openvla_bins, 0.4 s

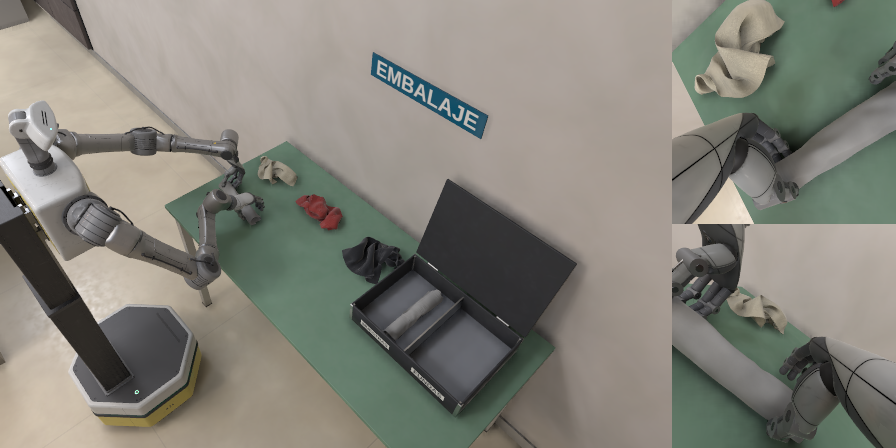R -374 -56 2150, 15 55 83, 75 -61 27, 65, tips 12 10 134, 25 91 135, 7 91 135, -12 92 132. L -489 -176 2246, -51 81 29, -57 -7 -82, 32, tips 14 -24 134, 26 -72 136, 7 -73 136, -12 -64 131. Base. Camera 1603, 2 -67 -75

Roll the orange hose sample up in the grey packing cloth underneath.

127 128 127 128 128 128 175 128 125 128 128 131 128 128 131 128 128 130 128 127 126 126 131 131 125 100 125 153 133 130 107 131 128 111 130 128 113 128 128 128 128
